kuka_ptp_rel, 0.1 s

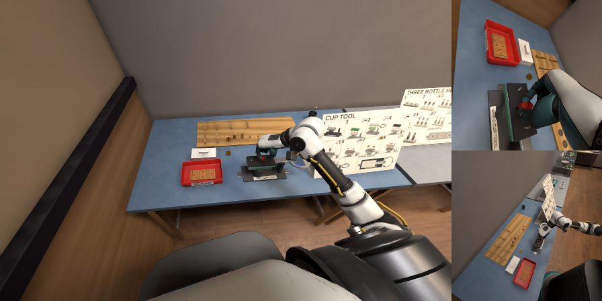R joints 2 46 126 63 -80 -15, 405 -276 142, 1 1 -100, 71 71 2, 3, tips 15 33 124, 16 57 125, 7 45 63, -10 43 56, -22 42 51. Torso joints 444. Base. Head -15 50. Camera 65 -25 663, 62 -16 -77, -26 -97 0

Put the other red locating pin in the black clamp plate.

PTP_REL {A1 -0.17, A2 -0.36, A3 -0.09, A4 -0.32, A5 -0.01, A6 -0.24}
GRIP(0.3)
